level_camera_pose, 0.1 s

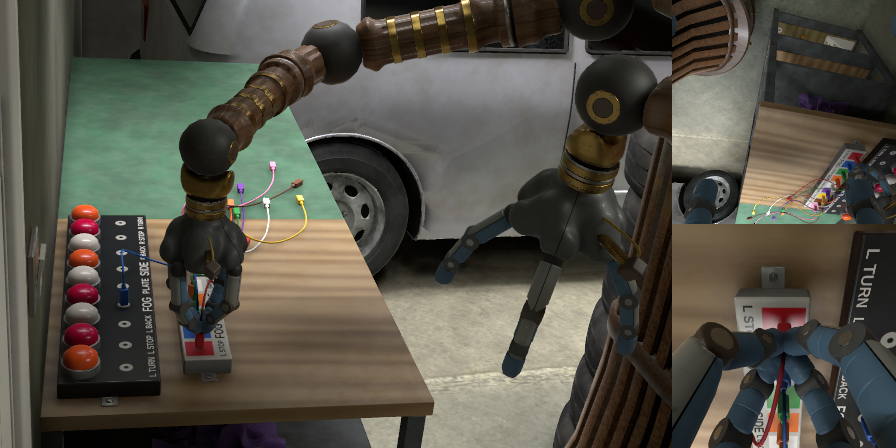R -129 806 1365, 0 100 0, -84 0 55, 1, tips 0 -10 178, 11 -1 177, 0 10 177, -10 0 178. L 287 563 1050, -9 98 19, -35 15 -93, 195, tips 0 110 179, 110 0 179, 0 -110 179, -110 0 179. Base. Camera 885, 4 42 91, 100 -10 0
R468701591500600500416500555001t500500500i500500500m500500500r500500500 L572641512491598519465515407195t500500500i500500500m500500500r500500500 B500500500

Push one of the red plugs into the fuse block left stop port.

R468703591500600500416500555000t500503499i496500498m500495498r506500497
